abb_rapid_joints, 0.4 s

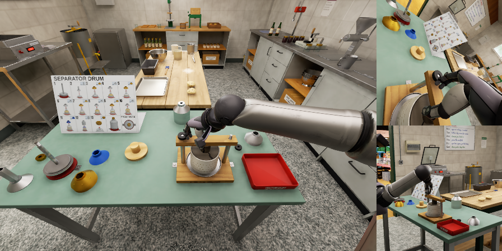R joints 133 41 63 114 -76 -48 30, 455 4 193, 0 1 -100, 75 66 0, 49, tips 13 5 104, 21 66 105, 6 68 105, -8 34 55. Torso joints 723. Base. Camera 124 9 554, 75 4 -66, 5 -100 0
MoveAbsJ [133.3,40.9,63.3,113.9,-76.3,-47.9,29.7], vmax, fine, tool0;
g_MoveTo 49.3;
Set_thumb [12.8,5.4,104.4];
Set_index [20.6,66.3,105.0];
Set_middle [5.6,68.4,105.0];
Set_ring [-8.4,33.9,55.4];
Set_torso [722.5];
Set_base [0.0,0.0,0.0];

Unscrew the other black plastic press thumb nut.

MoveAbsJ [130.9,32.9,64.7,107.7,-76.5,-47.2,32.3], vmax, fine, tool0;
g_MoveTo 56.5;
Set_thumb [12.9,5.5,104.4];
Set_index [19.7,77.6,104.7];
Set_middle [5.3,72.4,105.1];
Set_ring [-8.4,33.9,55.0];
Set_base [0.8,-0.2,0.0];
